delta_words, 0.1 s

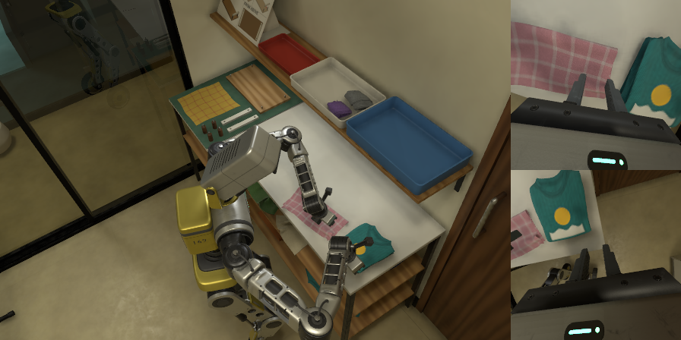R 202 1389 719, 29 94 17, 51 0 -86, 26. L 142 1495 984, 30 91 27, 67 0 -74, 36. Base. Camera 2331, -8 76 65, 99 11 0

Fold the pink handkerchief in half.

R right 0 L right 7 down 13 away 2 tipnear 3 tipleft 4 open 9 B500500500
